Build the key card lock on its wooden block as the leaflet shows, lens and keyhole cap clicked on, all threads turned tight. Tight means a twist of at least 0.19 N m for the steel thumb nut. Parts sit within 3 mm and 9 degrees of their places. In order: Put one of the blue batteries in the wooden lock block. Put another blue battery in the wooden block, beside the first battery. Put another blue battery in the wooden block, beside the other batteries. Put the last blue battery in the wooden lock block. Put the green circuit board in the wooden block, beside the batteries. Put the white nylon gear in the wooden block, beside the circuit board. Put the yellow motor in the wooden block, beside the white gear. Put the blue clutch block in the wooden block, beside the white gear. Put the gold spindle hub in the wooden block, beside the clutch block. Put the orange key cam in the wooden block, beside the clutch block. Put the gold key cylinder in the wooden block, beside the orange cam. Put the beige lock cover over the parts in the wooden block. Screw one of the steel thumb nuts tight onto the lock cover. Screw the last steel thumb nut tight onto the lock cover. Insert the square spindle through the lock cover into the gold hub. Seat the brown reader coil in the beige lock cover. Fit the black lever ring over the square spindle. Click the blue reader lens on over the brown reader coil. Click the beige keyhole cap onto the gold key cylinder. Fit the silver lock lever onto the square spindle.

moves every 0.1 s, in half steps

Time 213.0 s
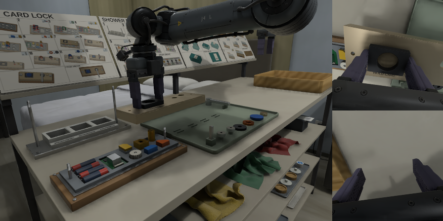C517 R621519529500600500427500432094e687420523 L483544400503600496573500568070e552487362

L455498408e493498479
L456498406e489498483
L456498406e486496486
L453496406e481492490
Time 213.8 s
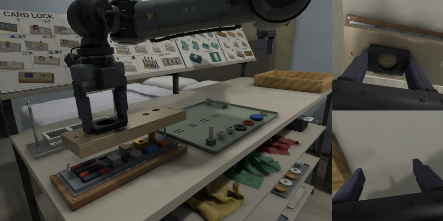C517 R621519529500600500427500432094e687420523 L464545359503600496573500568070e545485357

L483516473508500506500
L495516494
L500508500
L498502501
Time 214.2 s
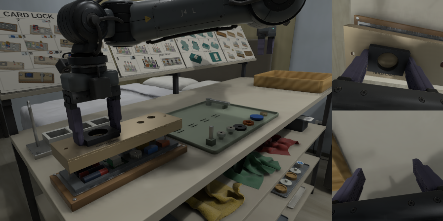C517 R621519529500600500427500432094e687420523 L460548353500600499573500568070e545484361

hold
hold
L500504500503500500500
L498512501
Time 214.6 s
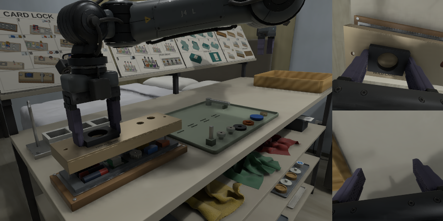C517 R621519529500600500427500432094e687420523 L460549353500600500573500568070e545484361

L498520501503498500500
L500522500
L501522502502500499500
L500522500
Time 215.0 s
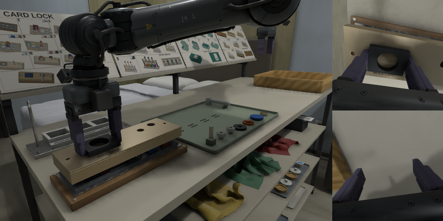C517 R621519529500600500427500432094e687420523 L460553353499600501573500569070e544484365

L498520501
L498516501
L500512500
L500510500
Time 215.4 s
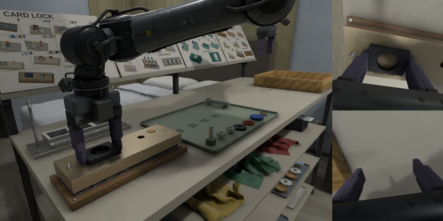C517 R621519529500600500427500432094e687420523 L460558353500600501573500569070e543483367

L500504500
hold
hold
L500502500500500500510
L500502500500500500506
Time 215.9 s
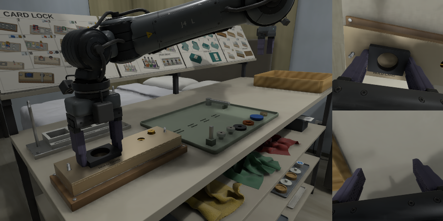C517 R621519529500600500427500432094e687420523 L460559353499600500573500569070e543483367

L501500502502500499500
hold
hold
hold
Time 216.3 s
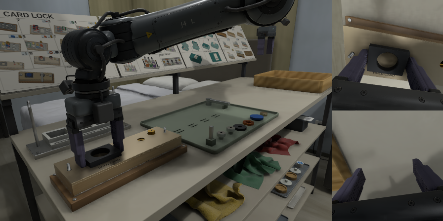C517 R621519529500600500427500432094e687420523 L460559354500600501573500569076e543483367

hold
hold
L500494500
L500480500
L504462502
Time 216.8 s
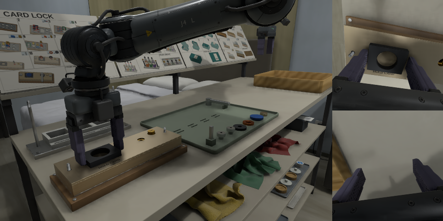C517 R621519529500600500427500432094e687420523 L460557354500600501573500569076e543483366

L512444505
L538450521
L570478541
L593498556500500497462
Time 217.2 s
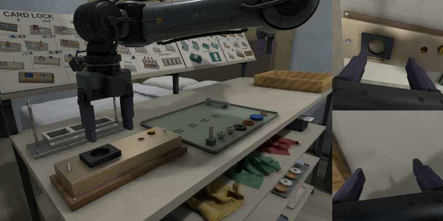C517 R620519529500600500427500432094e687420523 L466548357499600501573500569076e553488360

L598502559
L594502554500500500500
L596502556
L597502557e569504464
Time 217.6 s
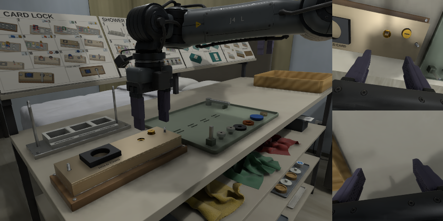C517 R621519529500600500427500432094e687420523 L487548369499600500573500569063e570491353

L594502554e560500463
L594502554e549498459
L594502557e539494460
L593500556e536492462
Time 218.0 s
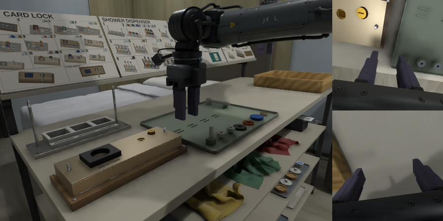C517 R621519529500600500427500432094e687420523 L511548384499600500573500569038e581491344

L592500554e532490463
L593500556499502498500e518492462
L594500557e498492466
L587508552e496496483
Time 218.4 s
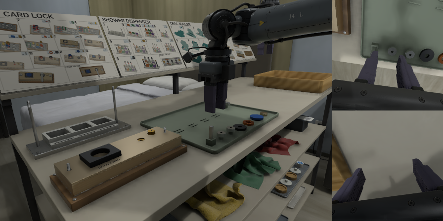C517 R621519529500600500427500432094e687420523 L532548396500600500573501568038e584488335

L577520546e516502507
L554536533e552506535
L524552516e593502566
L507554505e597496573
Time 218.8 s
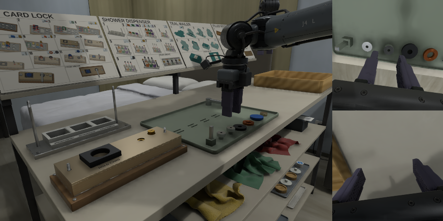C517 R621519529500600500427500432094e687420523 L544556403500600500573500568038e595489342

L503540500e568492558
L499524498e537494532
L497510497e515498511
Le504500502
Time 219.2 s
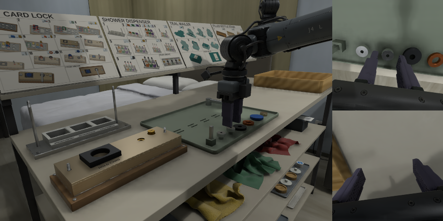C517 R621519529500600500427500432094e687420523 L544562403500600500573500568038e604488350

hold
hold
Le499500496
Le496500485
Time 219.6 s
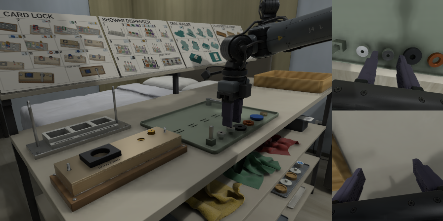C517 R621519529500600500427500432094e687420523 L544562403500600500573500568038e604487350

Le493500479
L500504500e498500488
L498514504502498499500e510500510
L499520506
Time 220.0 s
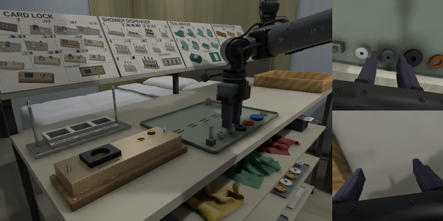C517 R621519529500600500427500432094e687420523 L544564403501600500573499569038e604487348

L500520503
L500518500
hold
hold
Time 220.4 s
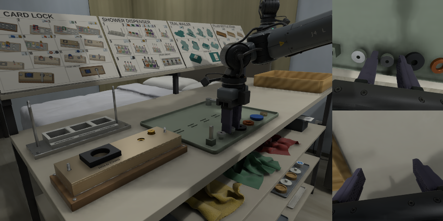C517 R621519529500600500427500432094e687420523 L544567404500600500573499569038e607487352

hold
L500500500500500500478
hold
hold
hold
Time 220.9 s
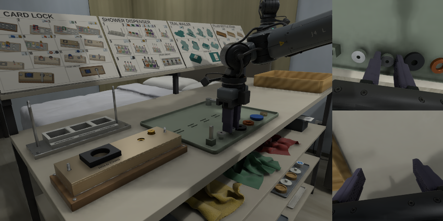C517 R621519529500600500427500432094e687420523 L544567404500600500573499569025e607487352

hold
hold
L500494500
L500484500
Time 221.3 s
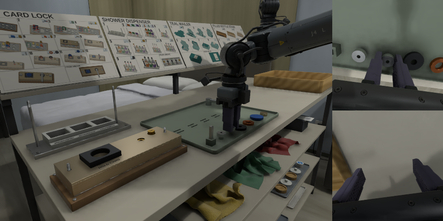C517 R621519529500600500427500432094e687420523 L544566404500600500573499569024e607487351

L496466498
L492444496
L483434488500498500500
L465436477500494500500e421502433
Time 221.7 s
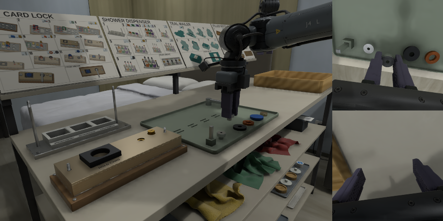C517 R621519529500600500427500432094e687420523 L541554402499600501572500569024e596489340

L447450464499488498500e444498458
L428470453499480498500e475500495
L419488450500472500500e492506522
L415496448500470500500e489510530
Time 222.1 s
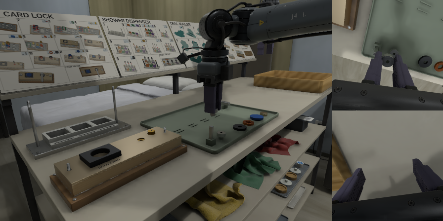C517 R621519529500600500427500432094e687420523 L525548392500600501559499581024e589489338

L413498445500470500500e478510533
L412500443498470501500e468510534
L412500443498468501500
L413500445498468501500
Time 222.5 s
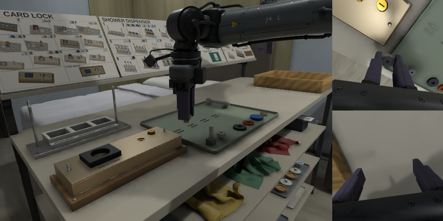C517 R621519529500600500427500432094e687420523 L508548381500600501541499591024e582491346

L412500443498470501500
L413500442498470501500
L414498444500468500500
L414498446500468500500
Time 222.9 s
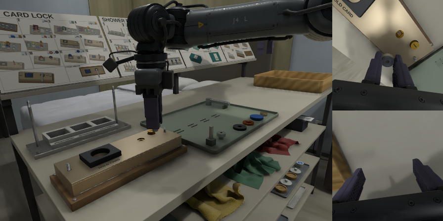C517 R621519529500600500427500432094e687420523 L489548368500600501517499598024e569491353

L413498445498470501500
L413500445498470501500
L413500445498470501500
L413498445498470501500
